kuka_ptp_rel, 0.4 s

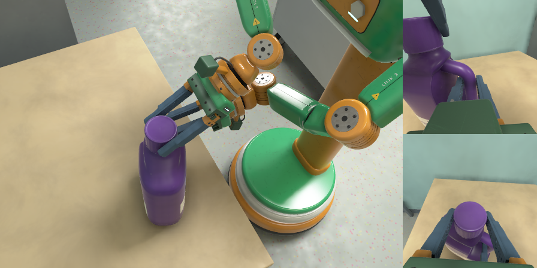R joints 98 -10 -119 76 46 -69 -70, 521 45 270, 82 -3 -58, -4 -100 -1, 57. L joints 48 9 -102 79 148 70 -72, 492 -16 178, 96 -14 -25, -15 -99 0, 24. Torso joints 714. Camera 639 364 834, -28 -44 -85, -89 46 6

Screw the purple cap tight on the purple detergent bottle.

R: PTP_REL {A1 3.08, A2 12.90, A3 -2.80, A4 13.68, A5 -10.00, A6 15.47, A7 -4.50}
R: GRIP(78.8)
L: PTP_REL {A1 -0.01, A2 -0.08, A3 0.01, A4 -0.06, A5 0.01, A6 0.02, A7 -0.04}
L: GRIP(0.0)
